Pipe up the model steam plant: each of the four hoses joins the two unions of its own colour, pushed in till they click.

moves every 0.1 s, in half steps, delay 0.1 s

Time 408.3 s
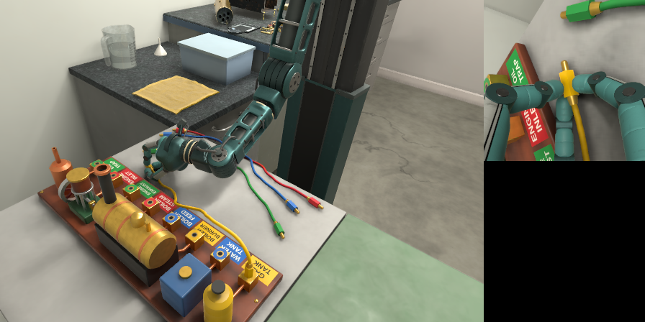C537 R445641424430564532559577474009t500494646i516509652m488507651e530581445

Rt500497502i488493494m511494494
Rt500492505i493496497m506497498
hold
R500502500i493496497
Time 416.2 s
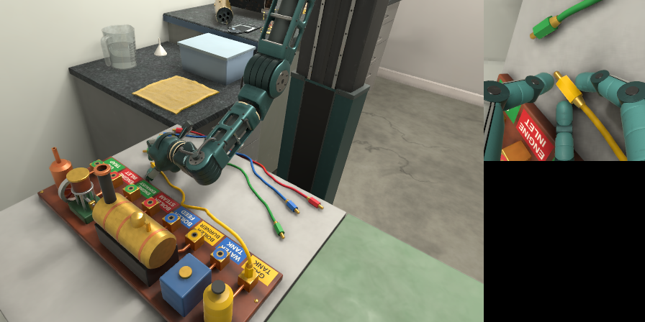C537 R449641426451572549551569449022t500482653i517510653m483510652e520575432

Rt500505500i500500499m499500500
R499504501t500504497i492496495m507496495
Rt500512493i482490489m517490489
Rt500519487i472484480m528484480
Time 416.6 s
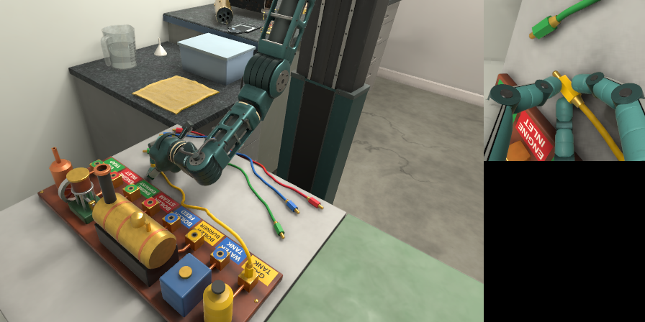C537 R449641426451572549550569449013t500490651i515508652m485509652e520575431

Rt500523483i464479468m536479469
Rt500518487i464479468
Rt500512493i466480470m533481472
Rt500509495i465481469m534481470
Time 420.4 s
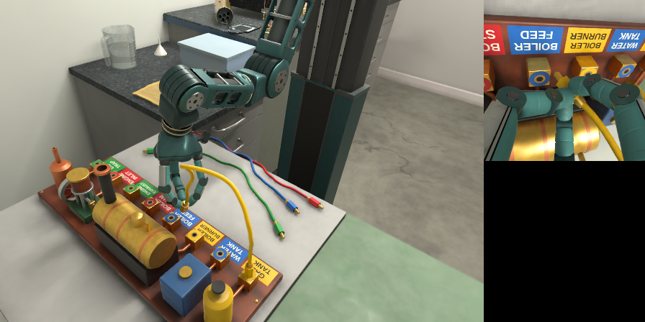C537 R478622369512589456543456422003t500502643i512507651m488507651e519575432

R521506467470506479500
R512510481471506481500
R507510493476506485500
R503508500483504489500
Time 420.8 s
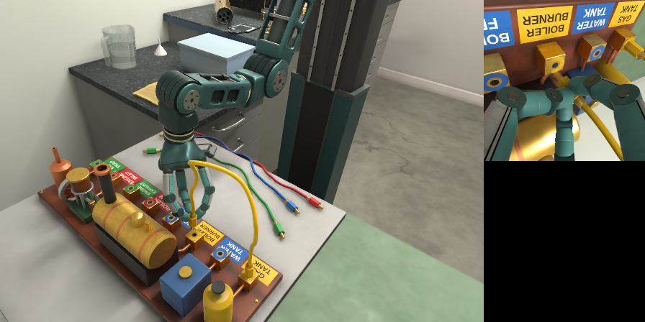C537 R482623363522576438532435431003t500502643i512507651m488507651e519577436

R500506500489504495500
R499504501494502497500
hold
hold
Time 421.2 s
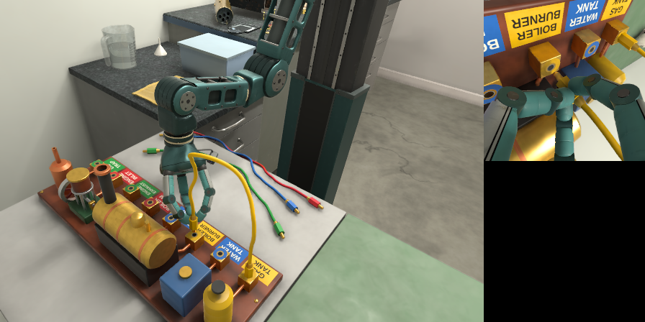C537 R482624363523570432528429436003t500502643i512507651m488507651e519577437

hold
R500506500
R500510500
R501510499
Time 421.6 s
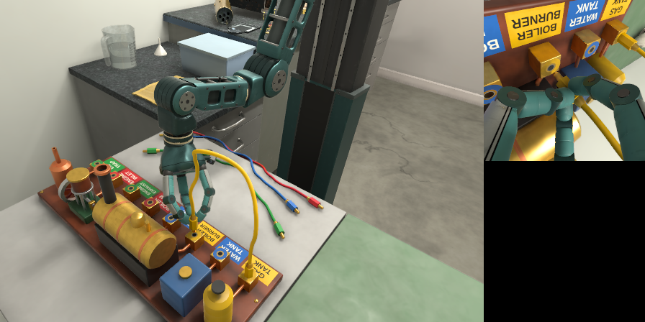C537 R482624363523570432528429436003t500502643i512507651m488507651e519577437

R501508499
R500510500
R500512500
R501514501
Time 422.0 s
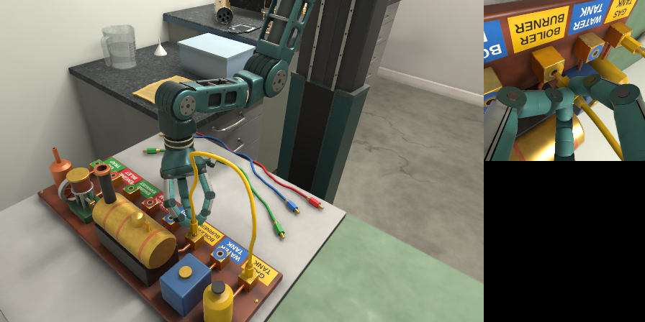C537 R482627362523570432528429436003t500502643i512507651m488507651e520577437

R501514501
R501514501
R500512500503500500500
R500508500
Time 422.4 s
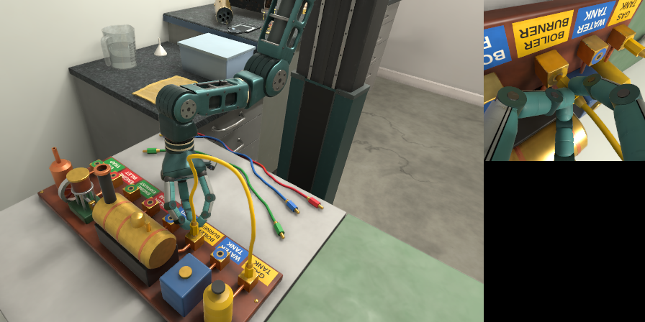C537 R482628362523569432528428436003t500502643i512507651m488507651e520577437

hold
hold
R500504500t500507495i469482474m530483475
R500500500500500500500t500496502i482490488m517490488
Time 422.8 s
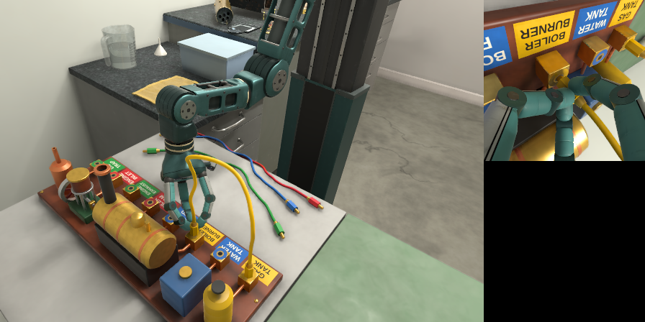C537 R482628362523570432528429436003t500502643i512507651m488507651e520577437

R500498500t500481508i500500499m500500499
R500498500501500501500t500476509i507504501m493504501
R501496499506500503500i508504501m492504502
R500492497511500503500i507504502m493504502
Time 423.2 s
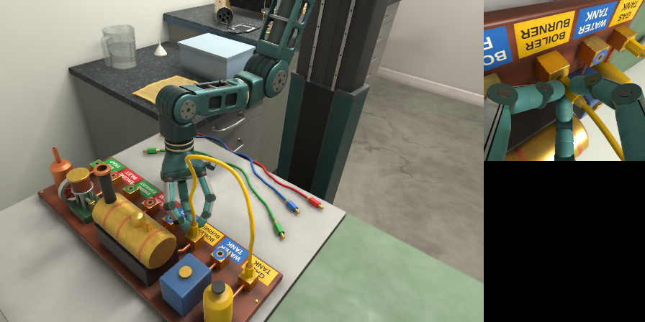C537 R482628363523571433529429435019t500483651i515509652m485509651e520577437

R501488496520502505500t500498501i503502501m497502501
R501486496526502505500i500500501m500500501
R503484491527500507500i499499500m501499500
R501486490527500507500
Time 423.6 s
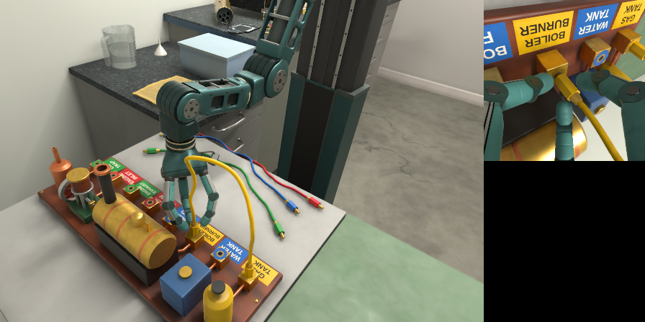C537 R482626362520580444530441425028t500478652i520511653m480511653e518574431

R503490491524500507500
R501490493518500504500
R501494496510500501500
R500498500
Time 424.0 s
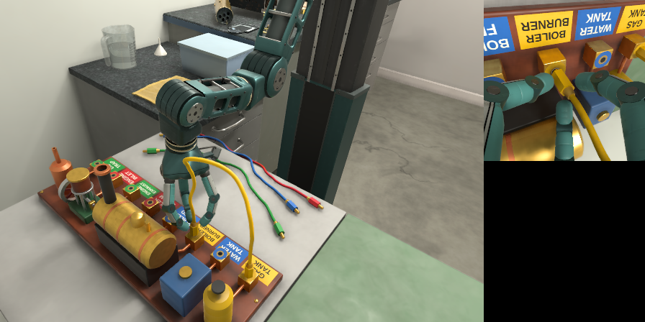C537 R482624361516589457532454417027t500478652i519511653m481511653e517571424

hold
hold
hold
R501500499t500503500i497498500m503498500
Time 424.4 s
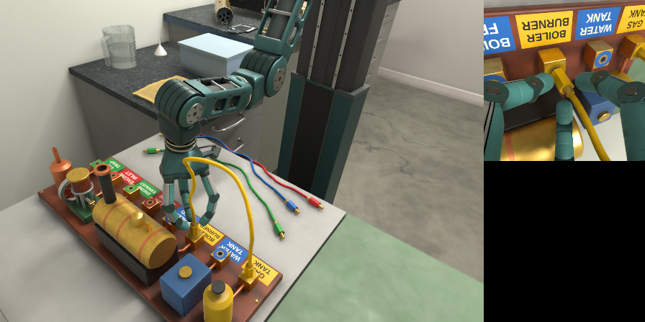C537 R482624361516589458532455417027t500478652i519511653m481511653e517571424

Rt500505500i495497500m505497500
Rt500505500i495497500m505497500
Rt500505500i494497499m505497499
R503500500t500505500i494497499m505497499
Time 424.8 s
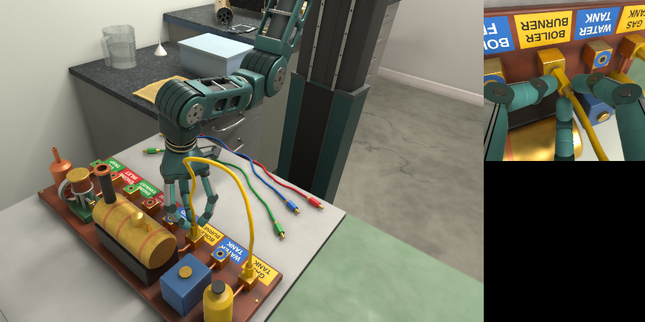C537 R483624361516589458532455417015t500484652i514508653m486508653e517571424

Rt500505500i495497500m505497500
Rt500505500i499500500m499500500
R500500500t500501500i498499499m502499499
Rt500511493i483490489m516491489
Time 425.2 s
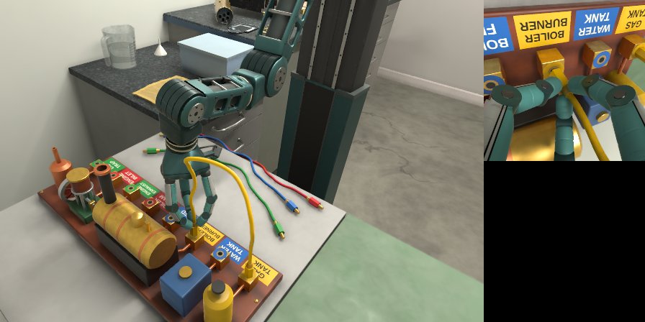C537 R483624361516589458532454417010t500488653i512507653m487507653e517571424

R499502499t500522486i470483477m530483478
R497504500t500529479i463479466m537479467
R497508503i464479467
R497516503503500500500t500526481m534480469
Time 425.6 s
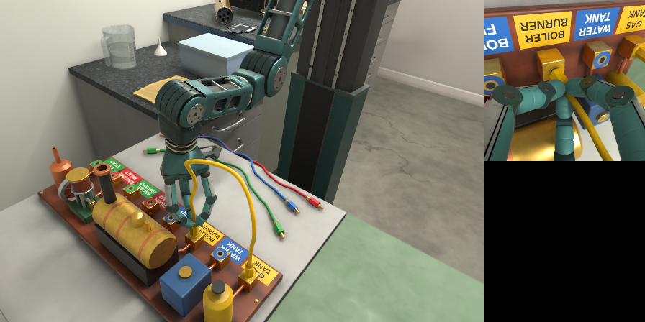C537 R483624361516589457532454417002t500495649i509505652m490505651e517571424

R499524501t500523484
R501530499504500499500
R501534499
R501534496504502499500
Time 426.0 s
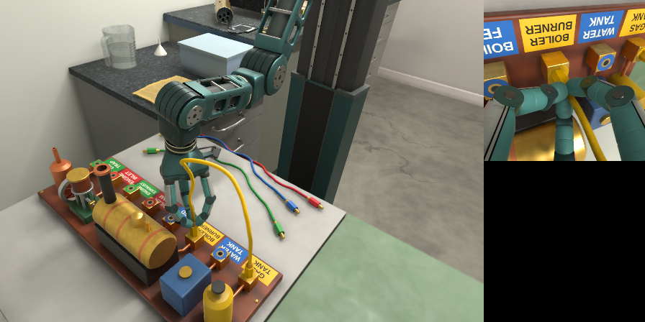C537 R482625361517589459532455417001t500495648i509505652m490506651e516570424

R501534499
hold
R501532499
R501522499503500500500
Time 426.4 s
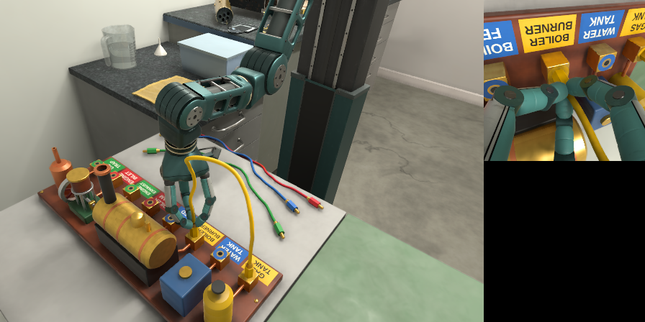C537 R482625361517589458532455417001t500495648i509505652m490506651e516570423

R501514499500500500500
R501506499
R500502497499500501500
R500500497
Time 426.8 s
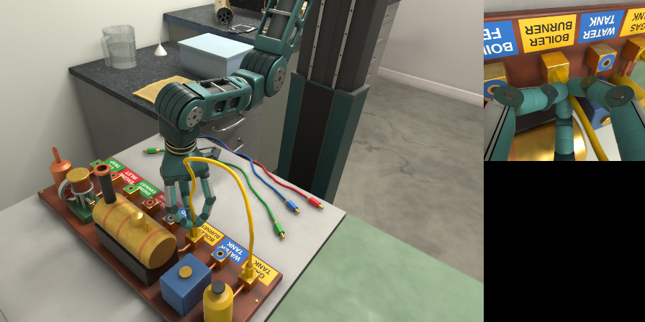C537 R482625361516589458532455417001t500495649i509505652m490506651e517571424

hold
hold
R500500497t500519487i468481472m532482473
R500498500t500505495i483490486m517490487
R497492511499500507500t500489502i502501498m498501498
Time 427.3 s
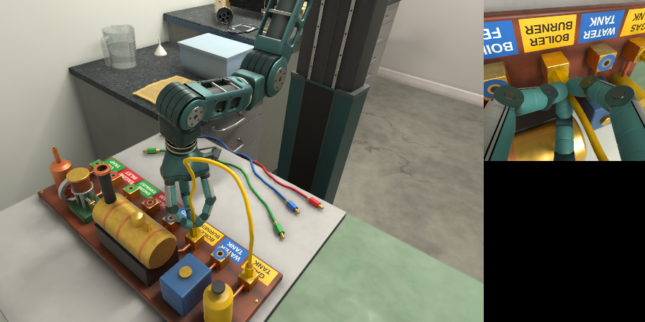C537 R482625361516589458532455417002t500495648i510506652m490506651e517571425

R493484527500498517500t500483504i510506501m491505501
R492476548502494527500t500482505i510506501m490506501
R497476564503490531500t500491502m492505502
R498482565509486531500i503502501m497502501
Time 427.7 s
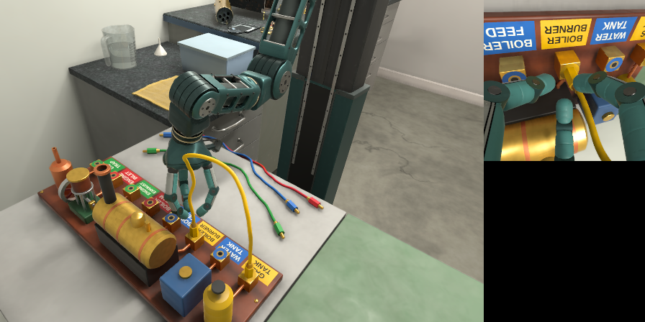C537 R481621370502591460543463418028t500478652i519511653m481511652e523577432

R494488558513482529500
R487494554518482528500i499499500
R480498556519482527500
R471500559522482526500
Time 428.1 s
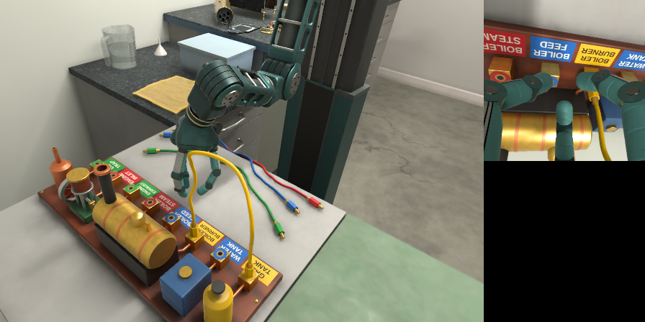C537 R478619383488594469559482421029t500477652i519511653m481511653e529580440

R464504563522482526500
R459508566519484527500
R453510566519484527500
R452512565520482525500
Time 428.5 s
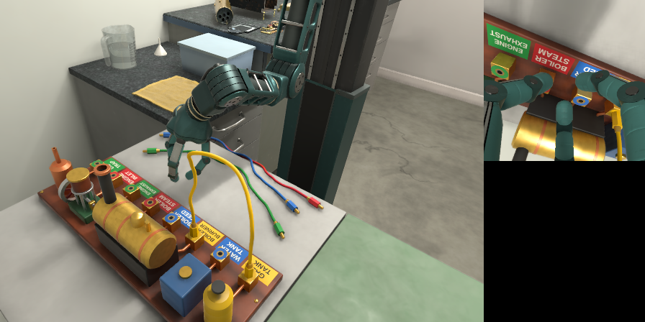C537 R469620397473594481570506429028t500477652i519511653m481511653e534583448

R455514565520482525500
R457514564520482525500
R459512563522482526500
R459512563522482526500
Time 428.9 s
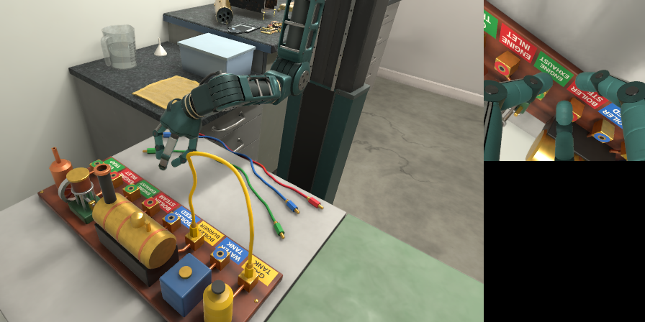C537 R459623411458590491576529442028t500477652i519511653m481511653e539584456

R459512563520484525500
R459512566520484525500
R459512566520482525500
R464516566522480524500
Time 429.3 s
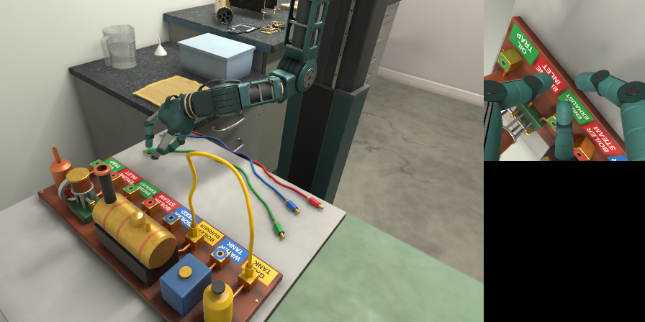C537 R449625425443582497575551458028t500477652i519511653m481511653e545584463

R469518564520478525500
R477522564519476524500
R488524561519476521500
R498524551519478518500
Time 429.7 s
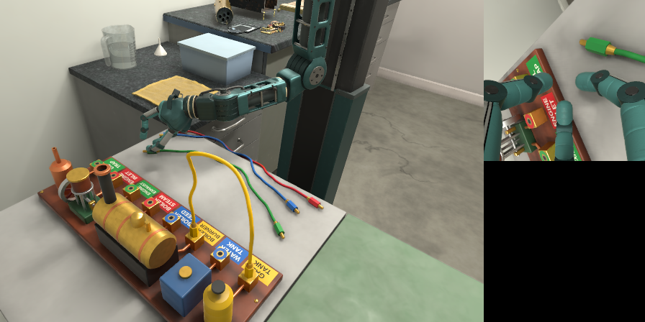C537 R444629438431572498571567479028t500477652i519511653m481511653e553583467

R504524542517478517500
R506522531517478514500
R507518521514480511500
R504514510511484508500
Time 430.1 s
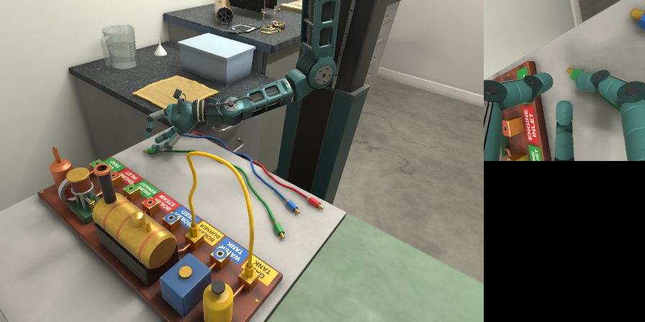C537 R445634446425566495566575498028t500477652i519511653m481511653e558583466

R504512504509488505500
R503506500506492503500
R501502499
hold
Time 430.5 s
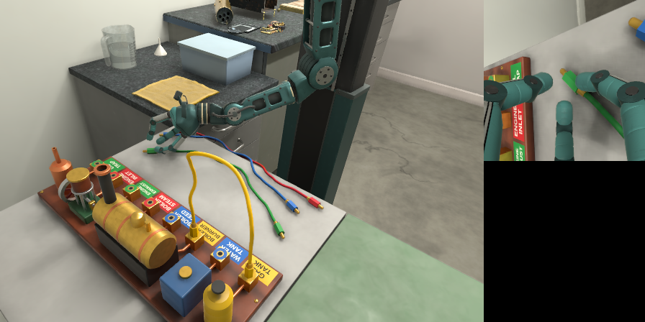C537 R446636446424564494564576506028t500477652i519511653m481511653e558583465

hold
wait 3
R497498500
hold
hold
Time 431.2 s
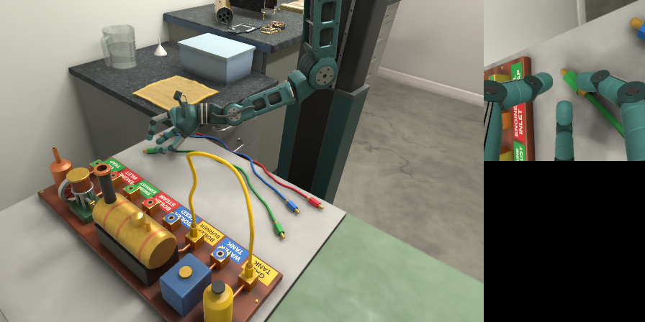C537 R445636446424564494564577505028t500477652i519511653m481511653e558583465

hold
R494504500
R489508500
R487512499500502500500
R487518499
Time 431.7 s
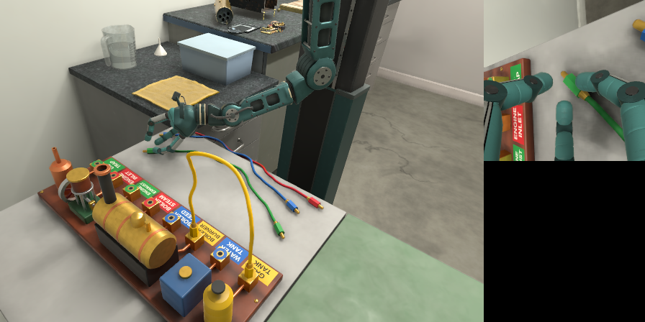C537 R443637446424564494564577505028t500477652i519511653m481511653e556583465

R493520499
R497516500500502500500
R499510499
R500506500
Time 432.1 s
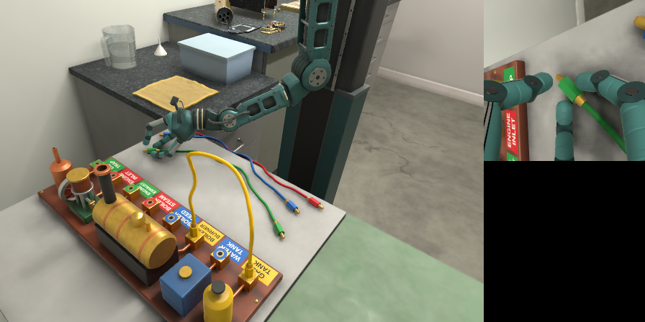C537 R442640446423564495564577504028t500477652i519511653m481511653e553584464

R500504500
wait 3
R500502500
hold
R500504500
hold
Ri501500499
hold
Rt500502500i498499500m502499500
Rt500508500i493496500m507496500
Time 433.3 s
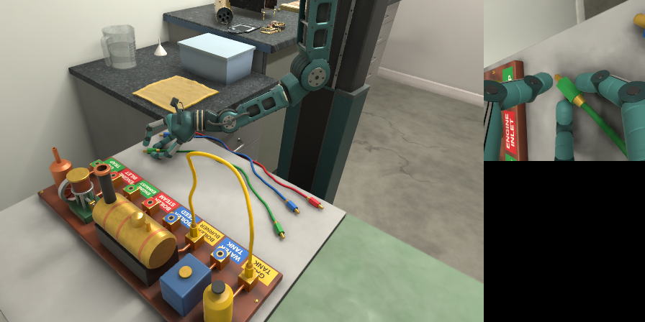C537 R442641446423564495564577504027t500478652i519511652m482511652e553584464

R499504501t500511500i491495500m509495500
R499504501t500502499i497498498m504498498
Rt500508494i486492490m515491490
Rt500517488i474485480m527484479
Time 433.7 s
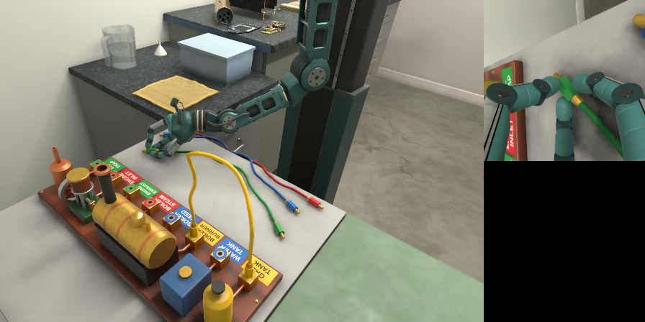C537 R442641446423564495564577504015t500486650i515509652m486508652e552584464

Rt500523484i467481472m534481471
R500502500t500515490
Rt500507496i467481473
Rt500504498
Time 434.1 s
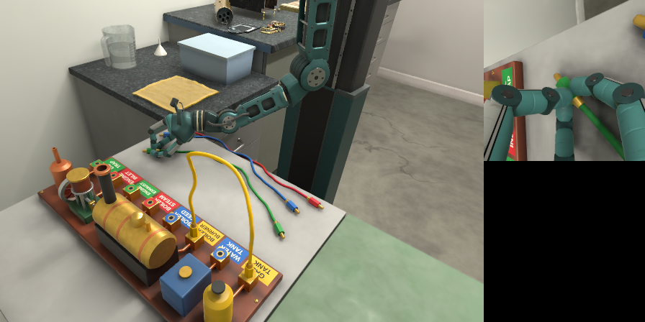C537 R442641446423564495564577504003t500500642i513507650m488507651e552584464

Rm532482472
Ri468482474m532482472
R500502500i468483474m533482472
R500498500i468483473m533482472
R500492500i468483473m533482471
R500482500i468483473m533482471
R500474500t500503498i468483473m533483471
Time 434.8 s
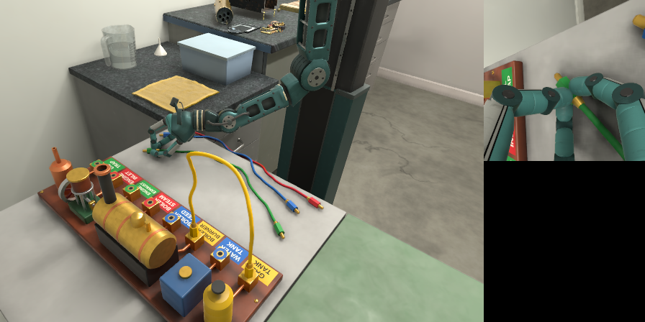C537 R442640446424564495564576504003t500500642i513507650m488507650e553584464

R500474500i468483473m533483472
R500478500t500503499i467483473m533483472
R500488500i467483473m533483472
R500496500i467483473m533483472
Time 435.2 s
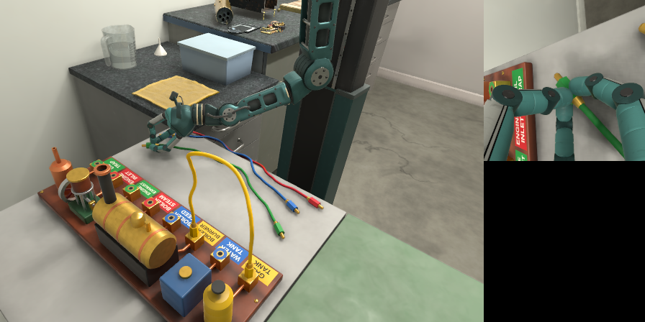C537 R442635446424564495564577504003t500500642i513507650m488507650e555583465

Ri467484472m533483471
Ri467484472m533483471
R500498500i467484472m533484471
R500496500493506499500i467484472m533484471
R497492500486512497500t500502499i467484472m533484471
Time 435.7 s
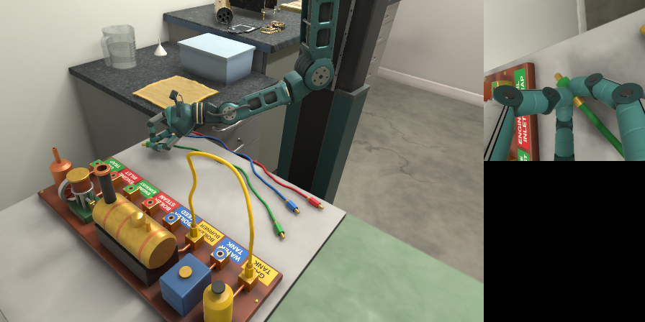C537 R442635446424564495564576502002t500500642i512507650m488507650e556583465

R494488497480518495500i467484472m533484471
R493484493474520492500i467484472m533484471
R488482489470524491500i467485472m534484471
R484482488472526489500i467485472m534484471
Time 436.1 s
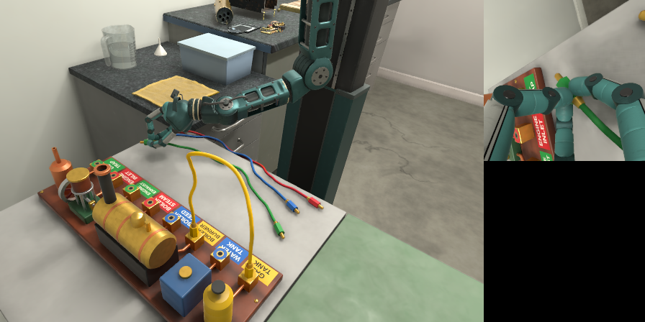C537 R441632445426567494567572479002t500500642i512507650m488507650e554583465

R481482485473526488500i466485472m534484471
R480484483474526486500t500501500i466485472m534485471
R478488479476524485500i466485472m534485471
R480490478477524483500i466485472m534485471
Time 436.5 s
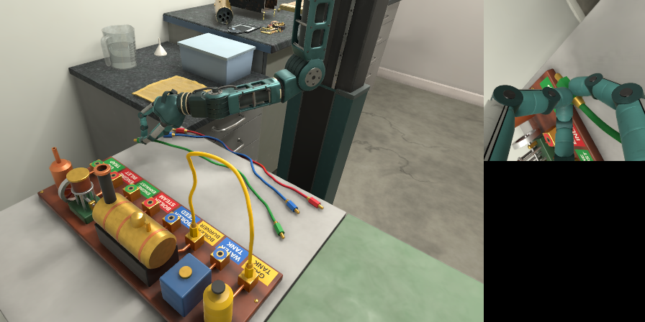C537 R437628441432573494566559454002t500500642i512507650m488507650e547584463

R478492476476524482500i466485471m534485470
R478492476474524481500i466485471m534485470
R477494478474524481500i466485471m534485470
R474492478476522482500t500501500i466485471m534485470
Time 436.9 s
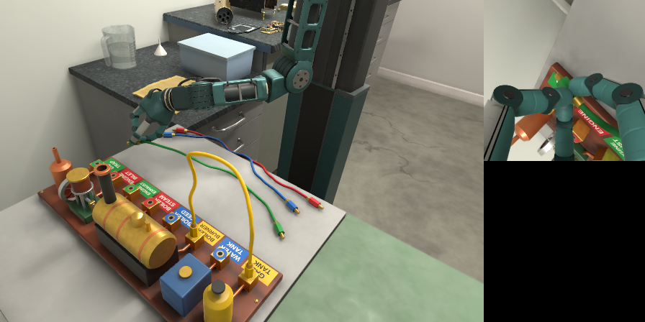C537 R432627436441580491563540433002t500500643i512507650m488507650e537584458

R473492479476522482500i466485471m534485470
R474492481476524482500i466485471m535485470
R476492482476524482500i465485471m535485470
R476492482476522479500t500500501i465485470m535485469
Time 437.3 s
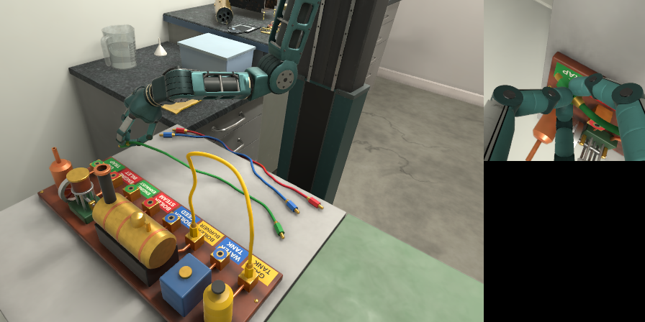C537 R427626432449585486554518418002t500500643i512507650m488507650e526582453

R477490481476522479500i465485470m535485469
R478490479476522479500i465485470m535485469
R478492479476522479500i465485470m535485469
R478492482476522479500i465485470m535485469
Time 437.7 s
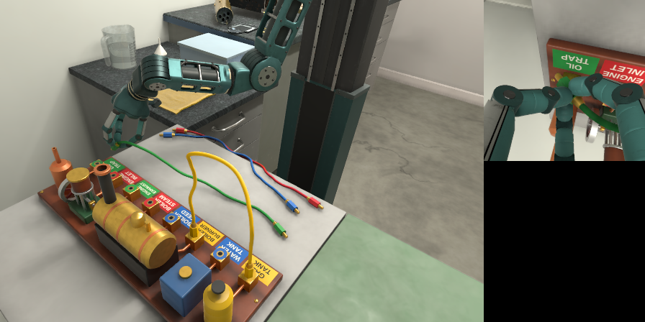C537 R423624427460589477541495409002t500500643i512507650m488507650e514578450

R478492482477522481500i465485470m535485469
R478492485477522481500i465485470m535485469
R480494486476522479500i465485470m535485469
R481494485476522479500t500499501i465485470m535485469
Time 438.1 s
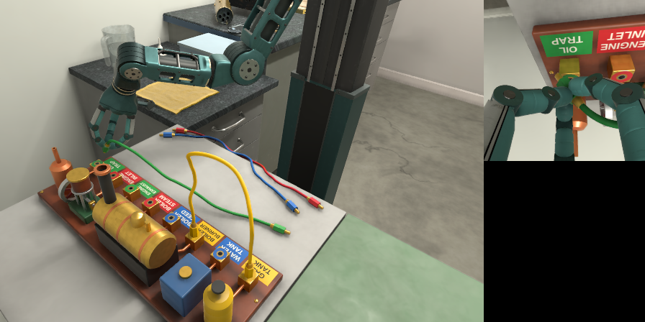C537 R418623423468589467524474406002t500500643i512507650m488507650e503573448

R483494486476522479500i465485470m535485469
R486494486474520481500i465485470m535485469
R488496489476520479500i465485470m536485469
R490498490476520479500i464485469m536485469
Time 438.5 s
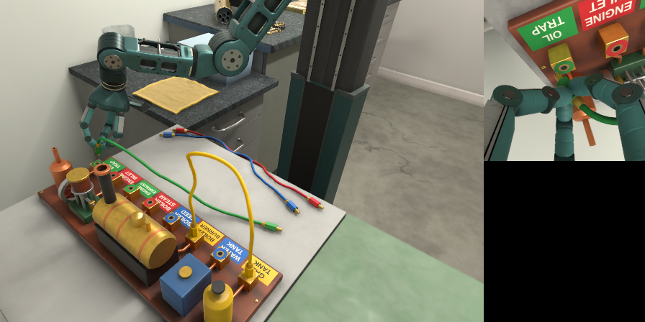C537 R415622420475586455504455411002t500500643i512507650m488507650e494567448

R491502495477522481500i464485469m536485468
R496506496477522481500i464485469m536485468
R497506497478520482500i464485469m536485468
R499506499481516485500t500499501i464485469m536485468
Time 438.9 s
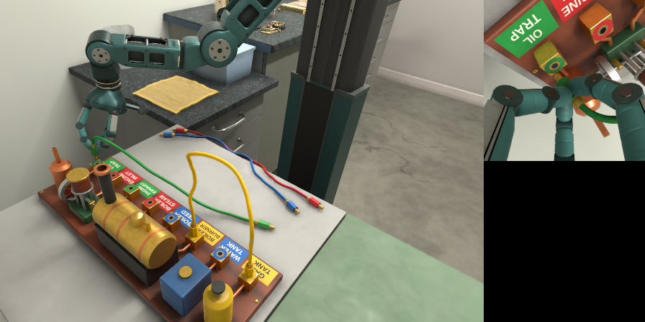C537 R414622419479581445483441421002t500500643i512507650m488507650e488563450

R500504500488512489500i464485469m536485468
R500504500493508493500t500498501i464485468m536485468
R500502500496504496500i464485469m536485468
Rt500498502i464485469m536485468
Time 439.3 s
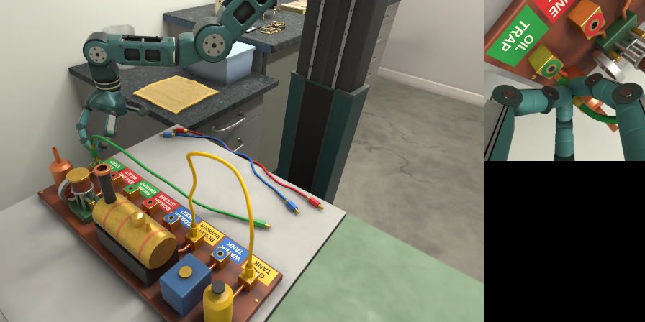C537 R414623418480578441474438426002t500499643i512507650m488507650e486562451

Ri464485469m536485468
Ri464485468m536485468
Rt500499501i464485469m536485468
R500500500i464485469m536485468
R500506503i464485469m536485468
R500510503497500500500i464485469m536485468
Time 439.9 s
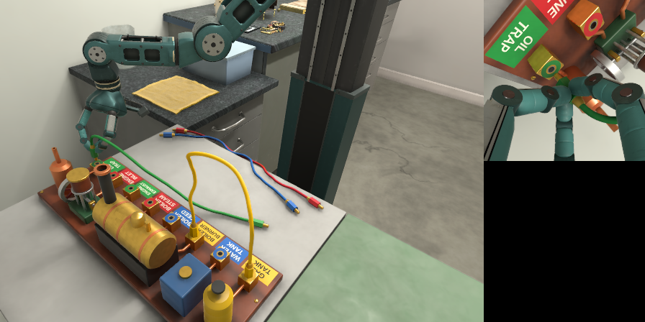C537 R414623418480578441474438426003t500499644i512507650m488507650e486561451

R500510503i464485468m536485468
R501510501497500500500i464485468m536485468
R500510500i464485468m536485468
R500512500499500499500i464485468m536485468
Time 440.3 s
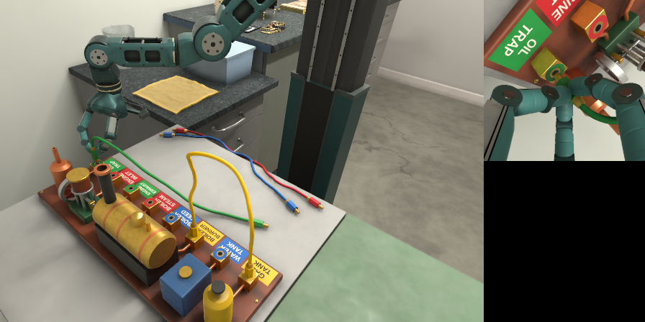C537 R414626419480577439474436427003t500499644i512507650m488507650e486561452

R500512500i464485468m536485468
R500512500i464485468m536485468
R501512501501500499500i464486468m536485468
R503512500i464486468m536485468
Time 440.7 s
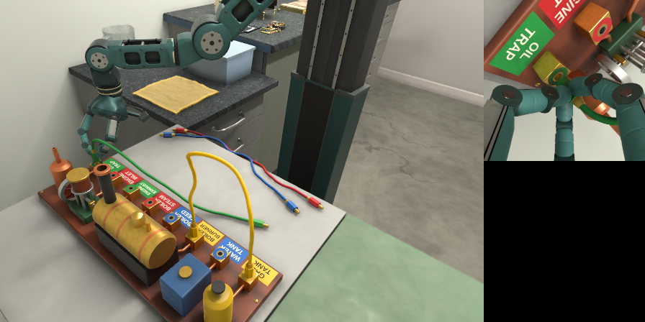C537 R414627419481576439474436428003t500499644i512507650m488507650e485560452

R503512500i464486469m536485468
Rt500498501i464486469m536485468
Ri464486469m537485468
Ri464486469m536486468
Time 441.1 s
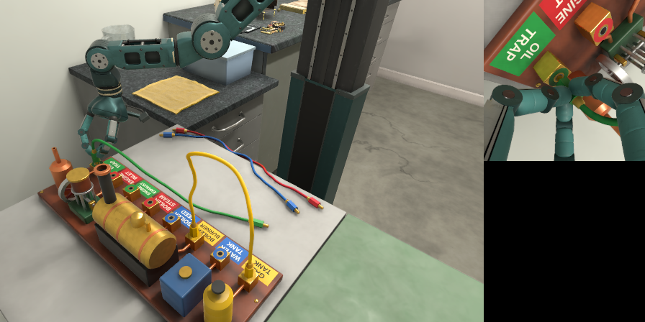C537 R414627419481576439474436428003t500498644i512507649m488507650e485560452

Rt500499501i471489479m529489478
R503506500t500501500i489496494m511496494
R503502500t500500499i500500501m500500501
R500500500t500499500i501500500m499500500
Rt500497500i501500499m499500499
